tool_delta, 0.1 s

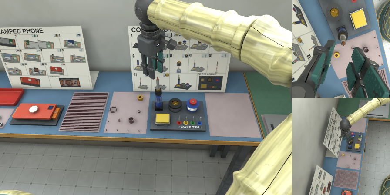R -14 531 614, -1 100 0, -68 -1 -73, 32. Camera 755, -5 74 67, 100 7 0

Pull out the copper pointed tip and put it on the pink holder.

R501500504500500500500
